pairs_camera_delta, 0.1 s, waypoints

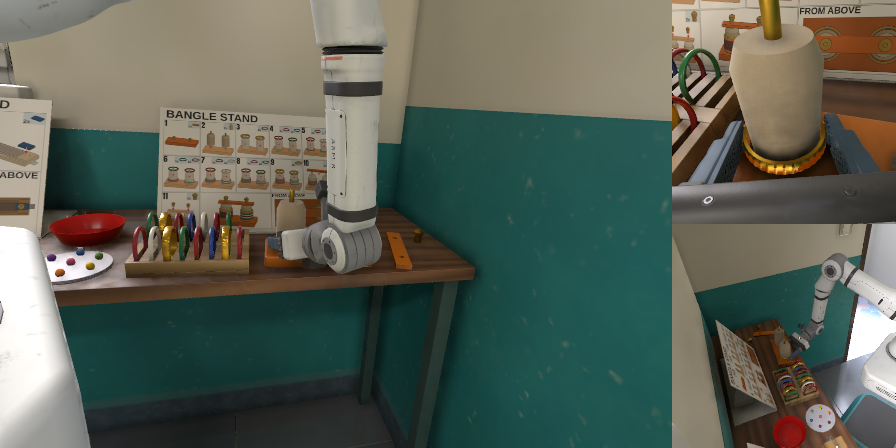R -89 31 713, -49 1 87, 86 -10 49, 67. Base. Camera 302, 7 -95 -32

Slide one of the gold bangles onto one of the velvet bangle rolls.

position x=+0 y=-1 z=+0 rotation rx=-0.2 ry=+0.2 rz=-0.2 grip=+10 | base forward=+0 left=+0 turn_left=+0.0
